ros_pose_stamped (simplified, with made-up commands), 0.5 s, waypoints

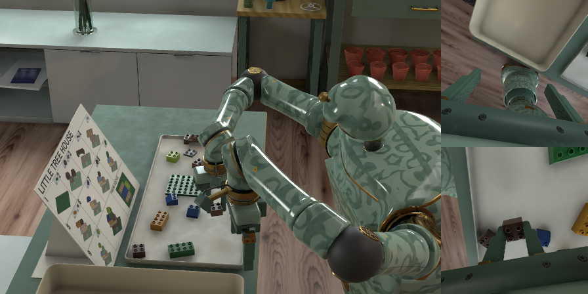R 441 -257 853, 0 1 -100, 100 4 1, 30. L 462 164 1059, 0 0 -100, 0 -100 0, 110. Base. Camera 720 1307 2002, -16 -84 -52, -98 18 1
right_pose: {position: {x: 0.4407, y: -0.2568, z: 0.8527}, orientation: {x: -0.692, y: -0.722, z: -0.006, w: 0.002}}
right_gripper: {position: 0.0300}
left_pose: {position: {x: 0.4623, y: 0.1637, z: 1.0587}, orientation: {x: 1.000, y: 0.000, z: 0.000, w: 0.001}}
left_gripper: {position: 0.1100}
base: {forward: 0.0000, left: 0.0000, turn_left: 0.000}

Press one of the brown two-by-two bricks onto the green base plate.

right_pose: {position: {x: 0.4503, y: -0.3905, z: 0.8463}, orientation: {x: -0.776, y: -0.631, z: -0.007, w: 0.003}}
right_gripper: {position: 0.0202}
left_pose: {position: {x: 0.4623, y: 0.1636, z: 1.0588}, orientation: {x: 1.000, y: 0.000, z: 0.000, w: 0.000}}
base: {forward: -0.0001, left: 0.0001, turn_left: 0.000}
